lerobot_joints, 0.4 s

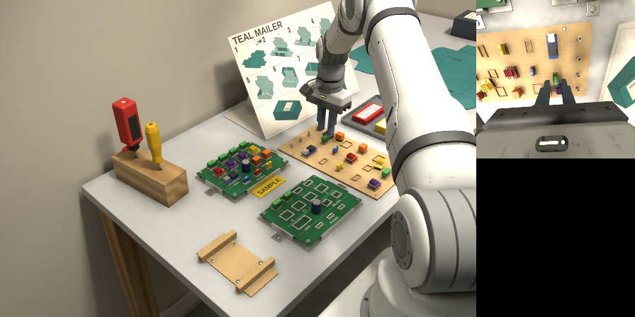R joints 43 63 67 0 50 47, 556 -464 48, 0 0 -100, 100 0 0, 21. Torso joints 571. Base. Camera -37 409 715, 59 -55 -59, -70 -71 -4
{"j1.pos": 43.1, "j2.pos": 63.0, "j3.pos": 67.4, "j4.pos": 0.1, "j5.pos": 49.8, "j6.pos": 46.9, "grip.pos": 19, "t1.pos": 571.0, "forward.pos": 0.0, "left.pos": 0.0, "turn_left.pos": 0.0}

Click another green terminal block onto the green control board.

{"j1.pos": 43.1, "j2.pos": 63.8, "j3.pos": 67.0, "j4.pos": 0.0, "j5.pos": 49.1, "j6.pos": 47.0, "grip.pos": 19, "t1.pos": 571.0, "forward.pos": 0.0, "left.pos": 0.0, "turn_left.pos": 0.0}
